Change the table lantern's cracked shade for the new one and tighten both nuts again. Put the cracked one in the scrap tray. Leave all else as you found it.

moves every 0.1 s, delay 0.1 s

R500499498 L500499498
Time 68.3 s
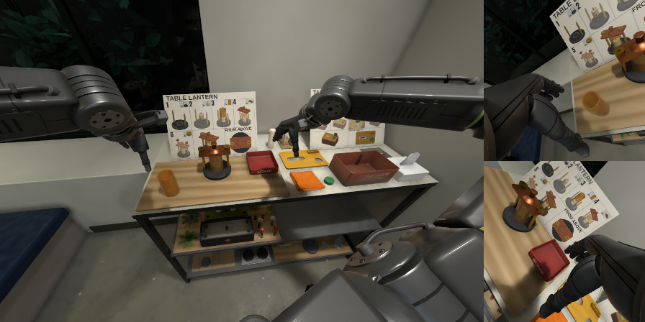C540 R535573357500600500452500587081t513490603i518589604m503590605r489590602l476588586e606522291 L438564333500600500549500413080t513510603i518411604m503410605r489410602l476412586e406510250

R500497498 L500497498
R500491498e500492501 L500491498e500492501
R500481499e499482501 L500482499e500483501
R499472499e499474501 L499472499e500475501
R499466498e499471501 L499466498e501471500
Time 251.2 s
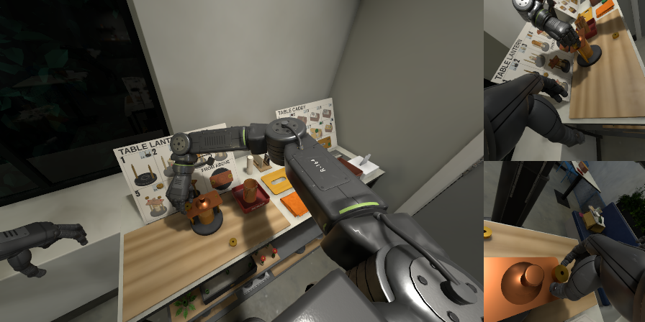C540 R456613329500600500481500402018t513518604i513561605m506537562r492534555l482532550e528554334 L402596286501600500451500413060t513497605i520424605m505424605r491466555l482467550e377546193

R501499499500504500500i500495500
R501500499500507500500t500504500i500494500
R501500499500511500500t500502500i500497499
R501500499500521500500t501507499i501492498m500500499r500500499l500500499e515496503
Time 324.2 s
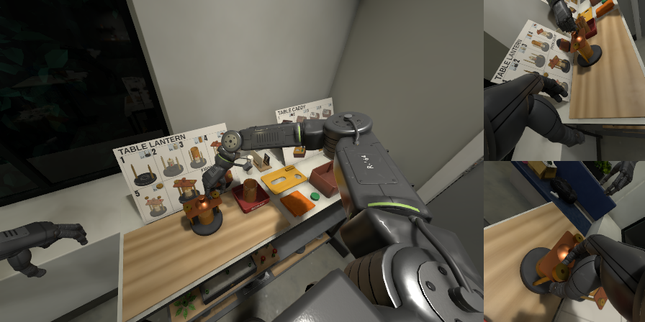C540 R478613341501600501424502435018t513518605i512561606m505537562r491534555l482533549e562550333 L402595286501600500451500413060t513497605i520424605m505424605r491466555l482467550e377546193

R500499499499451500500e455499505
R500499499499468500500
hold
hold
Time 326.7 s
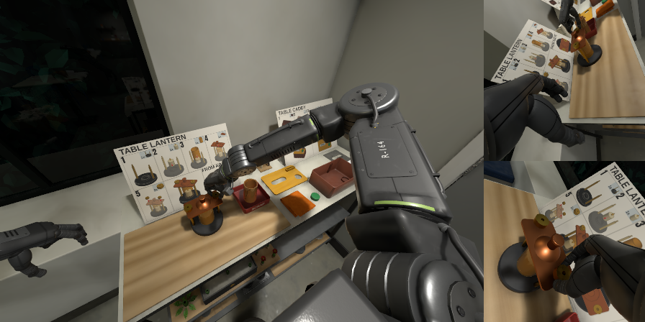C540 R478614340503600498411503546010t510524604i512557605m506537554r492534549l482533544e566536330 L402596286501600500451500413060t513497605i520424605m505424605r491466555l482467550e377546193

R501498501502572501500e451503511
R500499500502572501500e432480505
R501499499502571500500e420464496
R501498500502571499500e416456486
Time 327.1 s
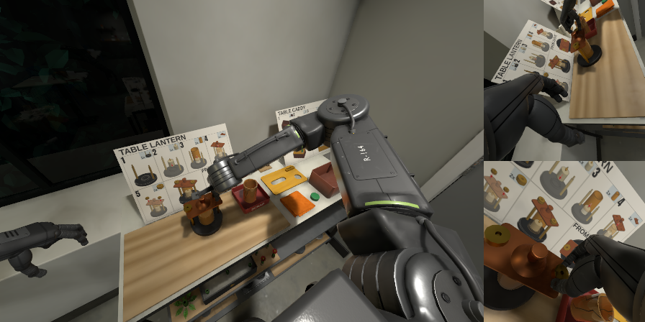C540 R477614341500600498469502595011t514523605i512556605m506538553r492535547l482534543e553540334 L402596286501600500451500413060t513497605i520424605m505424605r491466555l482467550e377546194

R502498500502571498500e417458477
R502498500501569498500e425466473
R502498499501560499500e441477475
R502498499501548500500e457486480
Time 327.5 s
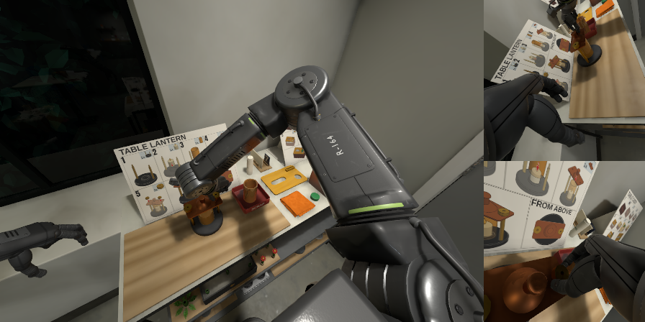C540 R478614341500600499545500589011t513523605i512556605m506538553r492535547l482534543e528526329 L402596286501600500451500413060t513497605i520424605m505424605r491466555l482467550e377546194

R502498499501530500500
hold
hold
hold
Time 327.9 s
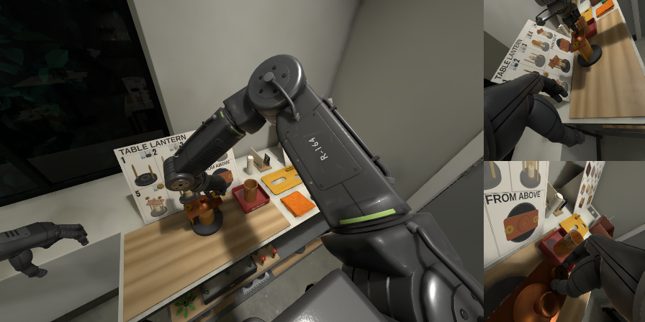C540 R478614341500600501578500563012t513522605i512555605m506538553r492535547l482534543e518523324 L402596286501600500451500413060t513497605i520424605m505424605r491466555l482467550e377546194

hold
R501499499500493500500t500510497i501491497r500501500l500501500
R501499499500484500500t500503499i500497499r500501500l500501500
R502499499500467500500t500499500i500501500r500499500l500499500
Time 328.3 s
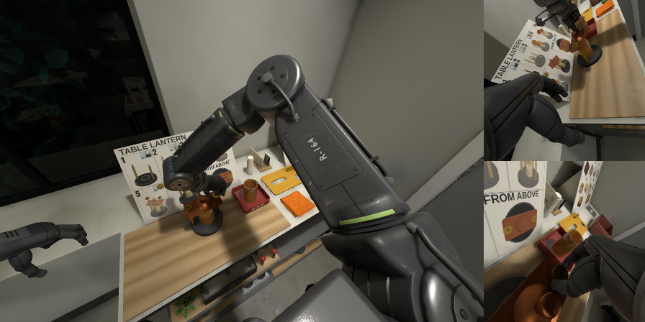C540 R478614341500600501578500563012t513523605i512556605m506538553r492535547l482535543e518523323 L402596286501600500451500413060t513497605i520424605m505424605r491466555l482467550e377546193

R502498500500451500500t500498500i500501500r500499500l500499500e520485499
R502499499499440500500t499498500i500502500
R502500498499435500500t500498500i500502500e550501513
R501500498499433500500t500497500i500504500e570522524
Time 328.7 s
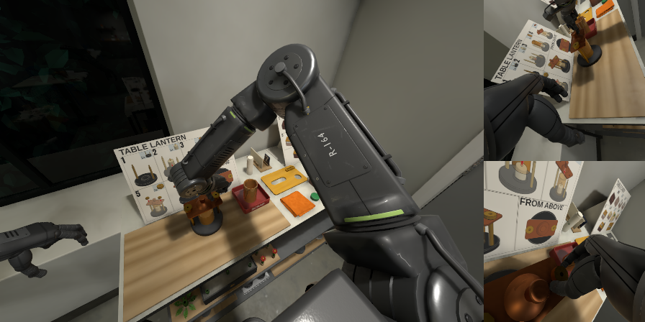C540 R478613341500600500542499591015t513520605i512558605m506538553r492535547l481534543e523518323 L402596286501600500451500413060t513497605i520424605m505424605r491466555l482467550e377546194

R501500499500432500500t500497500e585541528
R502499500500432501500m500500501r500500501l501500501e591553522
R503499500500433501500t499500500m500499505e587556512
R503499501500433502500m500498506r500499505l501499504e576550502
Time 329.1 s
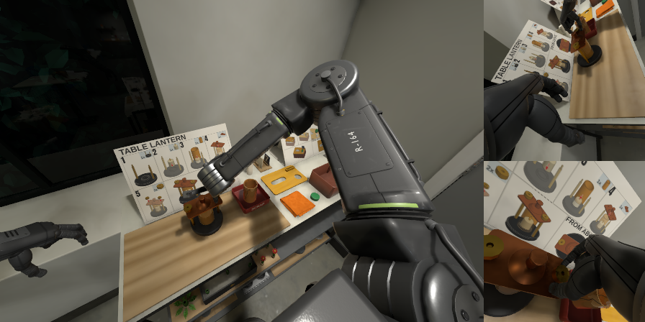C540 R477614341502600499468502595020t513517605i512561605m506538553r492535548l482534543e547528331 L402596286501600500451500413060t513497605i520424605m505424605r491466555l482467550e377546194

R503499501501434502500i500499500m500499506r500499504l500499503e558537496
R503499501500438502500m500500505e536521495
R502499501500443502500r500500502l500500501
R500498502500446502500l500500501
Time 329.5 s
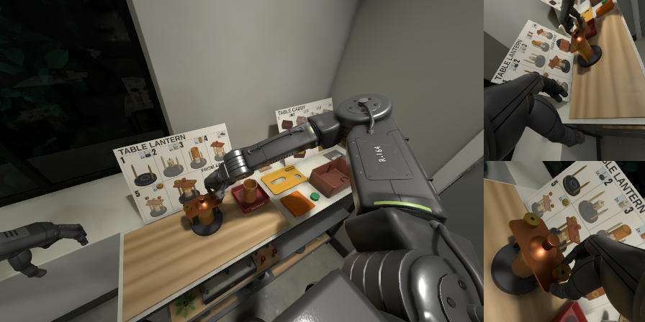C540 R478614340503600500412503548019t512517605i512561605m506536560r492534552l482533547e567540331 L402596286501600500451500413060t513497605i520424605m505424605r491466555l482467550e377546194

R499498502500447503500r500500502l500500501
R499498502499447503500r500500502l500500501
R500498501498443502500l500500501e485528508
R500498499498438502500l501500502
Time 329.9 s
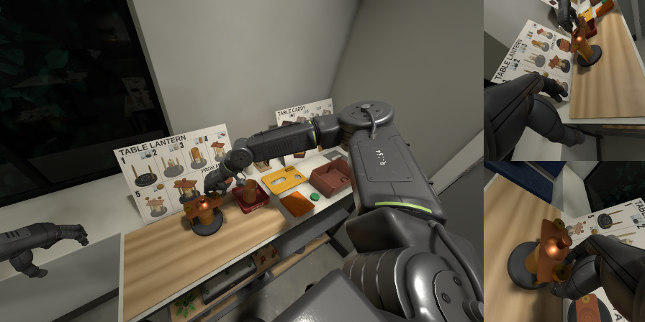C540 R478614341503600501401503490019t512517605i512561605m506536562r492534554l482533548e568544331 L402596286501600500451500413060t513497605i520424605m505424605r491466555l482467550e377546194

R500498498498434502500
R499498498499434501500e454517510
R500499498499441501500
R500499499499452501500e456499505
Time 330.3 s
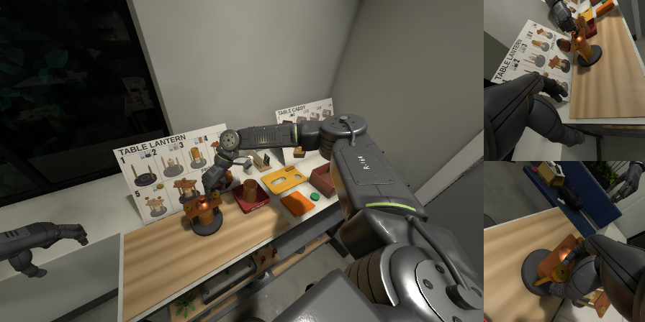C540 R478613341501600501431501428019t512517605i512561605m506536562r492534555l482533550e559552334 L402596286501600500451500413060t513497605i520424605m505424605r491466555l482467550e377546193

R501499499499468500500
hold
hold
hold
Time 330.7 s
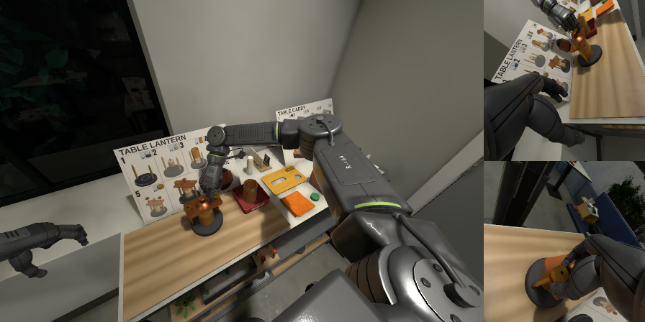C540 R478613341500600499468499405019t512517605i512561605m506536562r492534555l483533550e548552336 L402596286501600500451500413060t513497605i520424605m505424605r491466555l482467550e377546193

hold
R501500499
hold
Rt500503500i500497500
R501500499501501500500t500506500i500494500
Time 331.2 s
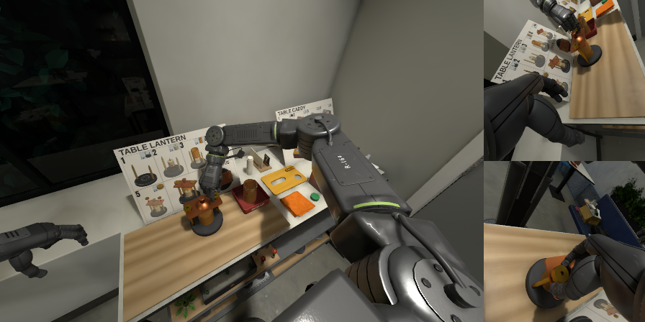C540 R478614341500600500469500405019t512517605i512561605m506536562r492534555l483533550e547552336 L402596286501600500451500413060t513497605i520424605m505424605r491466555l482467550e377546193

R501500499501503500500
R501500500500506500500t500505500i500499500
R501500500500510500500t501503499i501495499
R501500500500520500500t501508498i502490498m499500499r500500499l500500499
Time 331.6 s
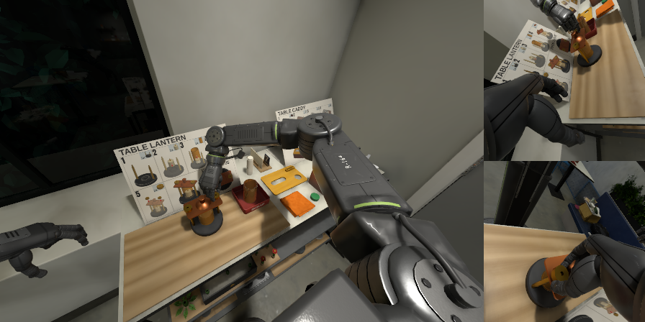C540 R477614341501600500467500406013t512521605i512558606m506537562r492534555l483533550e548552336 L402596286501600500451500413060t513497605i520424605m505424605r491466555l482467550e377546194

R501500499500532500500t501513496i502485496m500500497r500500497l500500498e525493497
R501499499501546500500i502485495
R502499499501558501500t502513496i502485495m500500497l500500498
R502499500501566501500i502486496m500500497r500500498l501500498e541478489
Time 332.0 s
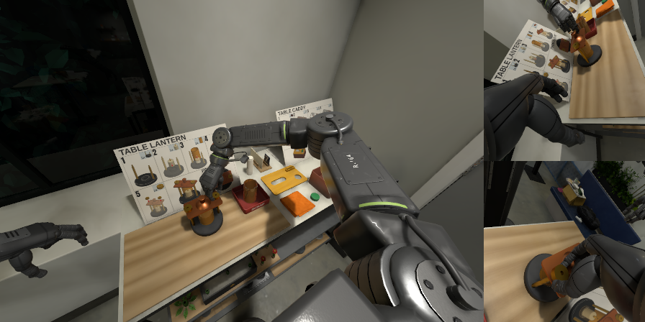C540 R477614341501600501440501420011t511523604i513556605m506537559r492534553l482533548e555550335 L402596286501600500451500413060t513497605i520424605m505424605r491466555l482467550e377546193

R502499500500569502500r500500498
R501498499500562502500t503512497m500500497r500500498l500500498e513454488
R501498499500552503500
R501498498500543502500m500500498r500500498l500500498e487454491
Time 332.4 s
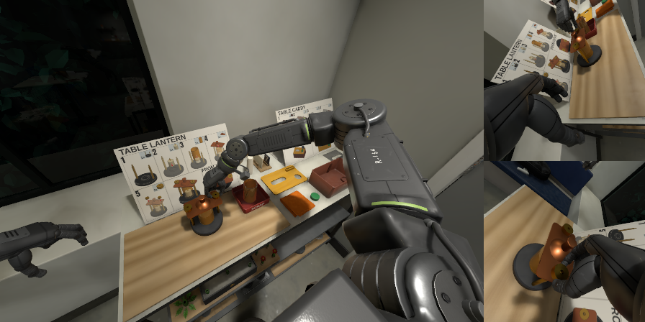C540 R477614342503600501402503481010t512524604i513557605m506537556r492533551l483533546e565540332 L402596286501600500451500413060t513497605i520424605m505424605r491466555l482467550e377546194

R502499497499540501500e494478495
R501499497499544501500m500501498r500501498l500501499
R501499498500551501500
R501498500502559502500e491520508
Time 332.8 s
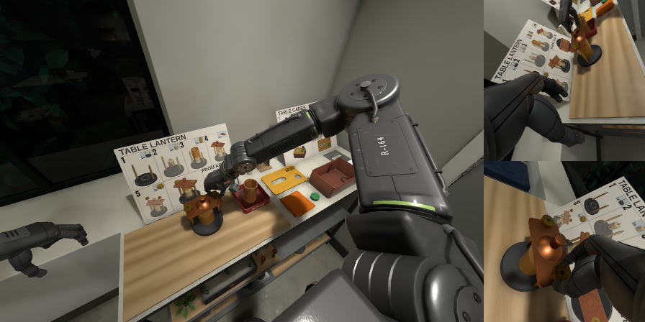C540 R478614341502600499404502529010t511524604i513557605m506537554r492534549l482533544e564531330 L402596286501600500451500413060t513497605i520424605m505424605r491466555l482467550e377546194

R501498501502565502500t505511497r499501499l500501499
R501498500502569501500
R500498500502571501500e444498508
R500499499501571500500e427479499
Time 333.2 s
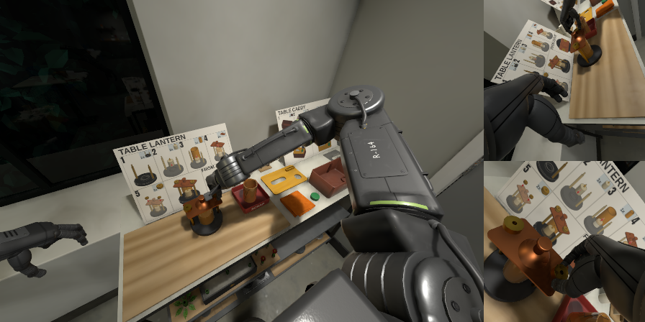C540 R477613341501600499444501583011t513524604i513556605m506538553r492535547l482535543e558536332 L402596286501600500451500413060t513497605i520424605m505424605r491466555l482467550e377546194

R500499499501571499500e417463488
R501498499501571498500e414458477
R501498499502571498500e419464471
R501498499502564498500e437480476
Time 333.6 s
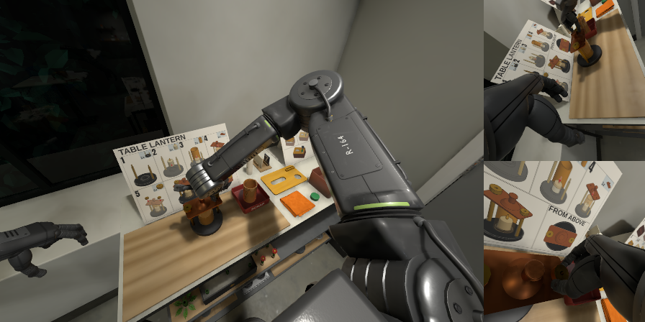C540 R477614341499600498519502598011t513523604i513555605m506538553r491535547l482535543e535528330 L402596286501600500451500413060t513497605i520424605m505424605r491466555l482467550e377546194

R501498499501554499500e455492482
R501498499500537500500t503514496i501487496r500501500
R501498499500521500500
hold
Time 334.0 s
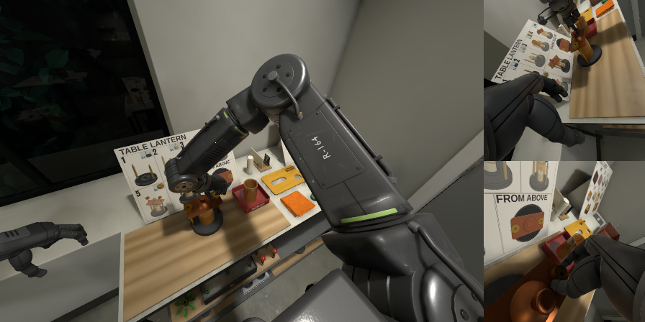C540 R478614341500600500574500567011t513523604i513555605m506538553r491535547l482535543e519522324 L402596286501600500451500413060t513497605i520424605m505424605r491466555l482467550e377546194

hold
hold
hold
hold
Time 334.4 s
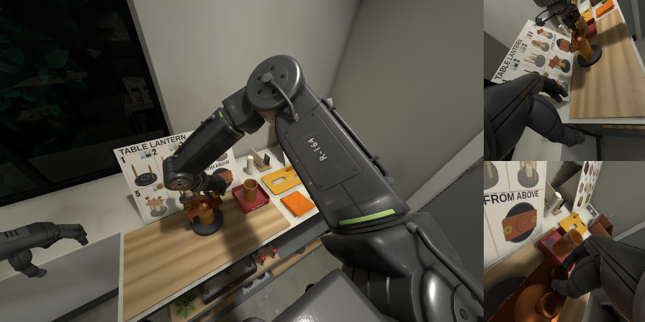C540 R477613341500600501579500562011t513523604i512555605m506538553r491536547l482535543e517523324 L402596286501600500451500413060t513497605i520424605m505424605r491466555l482467550e377546194

hold
hold
hold
hold
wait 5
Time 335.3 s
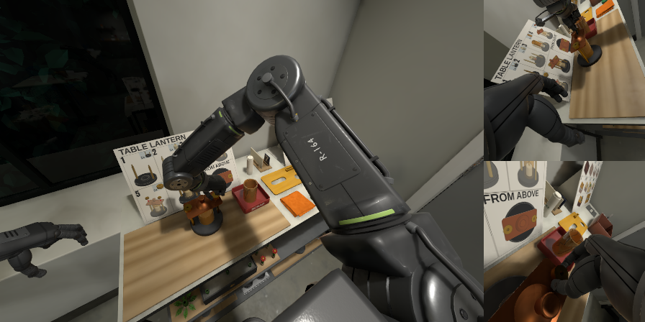C540 R477614341500600500579500562011t513523604i512555605m506538553r491536547l482535543e517523323 L402596286501600500451500413060t513497605i520424605m505424605r491466555l482467550e377546193

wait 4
R502498499500493500500t502508498i501493498
R502498499500484500500t500501500i500499500
R502499500500466500500t500499500i500501500e511489499
R502499500500451500500t499498500i500501500
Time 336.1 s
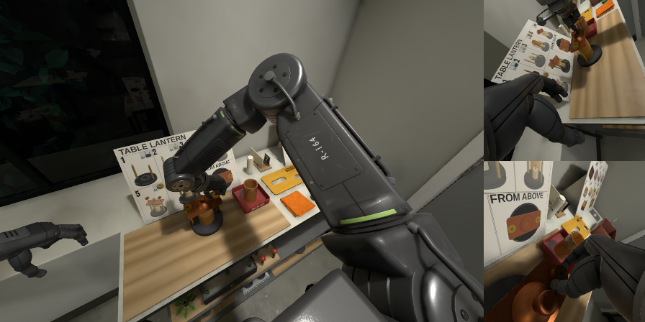C540 R478613341500600500572500569013t513522604i512557606m506538553r491536547l482535543e518522323 L402596286501600500451500413060t513497605i520424605m505424605r491466555l482467550e377546193

R502499499500440500500t499498500i500502500
R502500498499435500500t499498500i500502500e550502514
R501500498499433500500t499498500i500502500e570523524
R501500498499433500500i500502500m500499503r500500501l500500501e585541527
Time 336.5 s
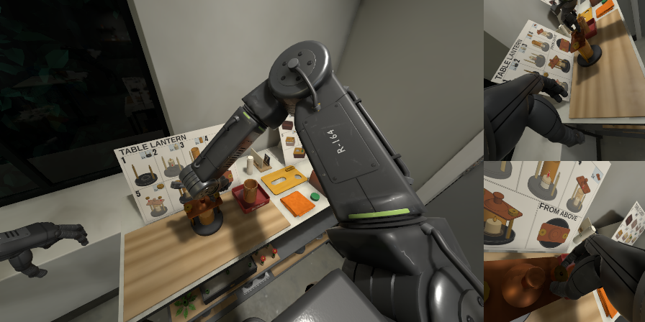C540 R478614341501600500515500599017t513519605i512559605m506538553r491536547l482535543e527518325 L402596286501600500451500413060t513497605i520424605m505424605r491466555l482467550e377546194

R502499499500433501500t500499500m500499506r500497503l500499503e590552521
R503499500501433501500r500498505e588556512
R503499501501433502500m500500504l501498503e576549502
R503499501500433502500m500500503r500500503l501499503e559535496
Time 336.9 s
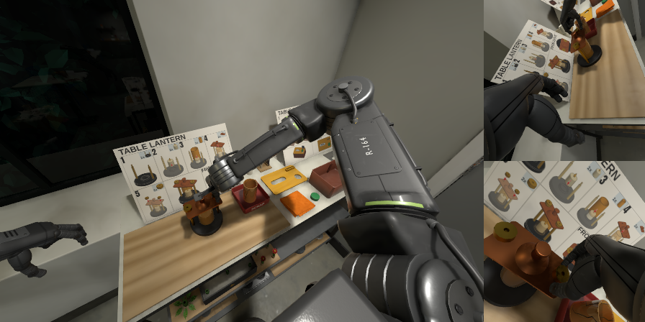C540 R477613340502600499443502582018t513518605i512561606m506536558r492533551l482534546e553532332 L402596286501600500451500413060t513497605i520424605m505424605r491466555l482467550e377546193

R503499501500437502500l501499502e537519494
R501499501500442502500m500500502r500500502
R500498502500446502500l500500501
R499498503500448502500l500500501
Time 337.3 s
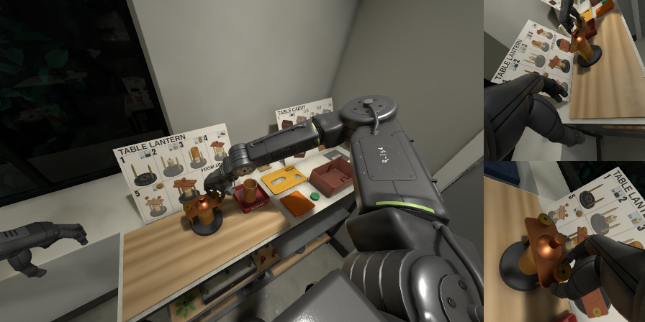C540 R478614340503600500403503526018t513518605i512561606m506536561r492533554l482532548e568540331 L402596286501600500451500413060t513497605i520424605m505424605r491466555l482467550e377546194

R499498502499447502500r500500501l500500501
R500498500498443502500l500500501e488530508
R500498499498438502500m500500501
R500498498498434502500
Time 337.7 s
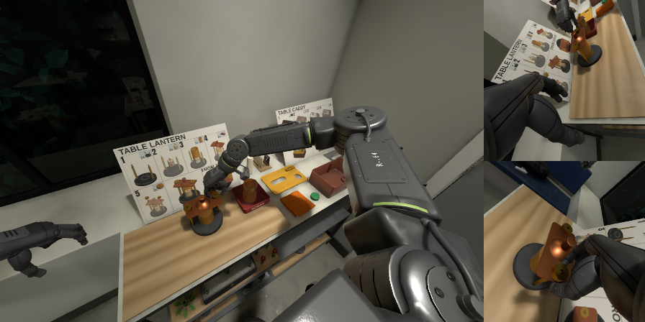C540 R478613341503600501406503466018t513518605i512561606m506536562r492533555l482532549e567546332 L402596286501600500451500413060t513497605i520424605m505424605r491466555l482467550e377546194

R500499498498434502500e454516510
R500499498499441501500
R500499499499452501500e456499505
R500499498500468500500
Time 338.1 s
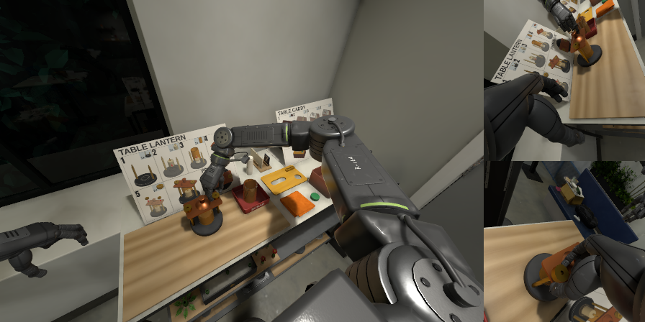C540 R478613341500600500450500413018t513518605i512561606m506536562r492533555l482533550e555553335 L402596286501600500451500413060t513497605i520424605m505424605r491466555l482467550e377546193

hold
hold
R502500500
hold
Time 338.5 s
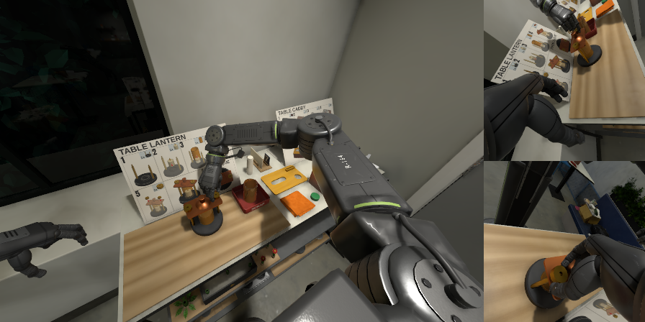C540 R477613341500600500469500405018t513518605i512561606m506536562r492533555l482533550e548552336 L402596286501600500451500413060t513497605i520424605m505424605r491466555l482467550e377546193

hold
R501500500500502500500t500505500i500494500
R501500500500504500500
R502499500500507500500t500505500i501494500
R502499500500510500500t500505500i501498500
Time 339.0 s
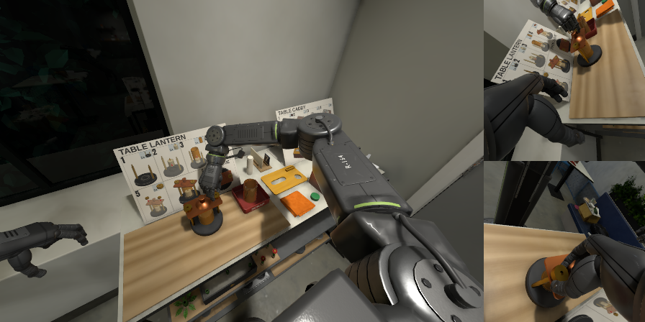C540 R477613341500600500467500406013t513522605i512558606m506536562r492533555l482533550e548552336 L402596286501600500451500413060t513497605i520424605m505424605r491466555l482467550e377546193

R502499500500520500500t500502500i501494499e514495499
R501500499500530500500t501509497i501487496m500500498r500501499l500501499
R501500499500532500500t502516494i502480493m500500497r500500497l501500498
R501499499500529501500t503518494i503478492l501500498
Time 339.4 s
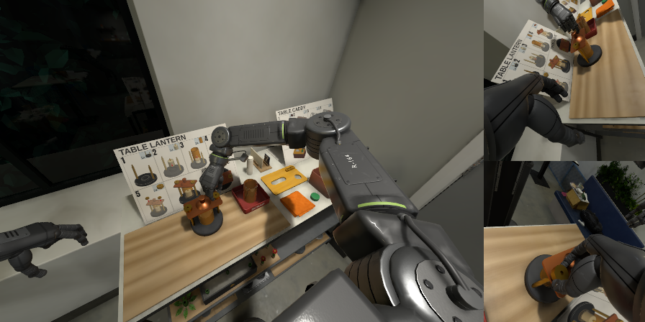C540 R477614341501600500446501416011t512523604i512556606m506536561r492534554l482533549e552551335 L402596286501600500451500413060t513497605i520424605m505424605r491466555l482467550e377546194

R501499500500528501500m500500497r500500498l501500498
R501499500500530501500r500500498l500500498e522492495
R502499500500533500500m500500497r500500498l500500498
R502499500500534500500t502518494r500500498l500500498
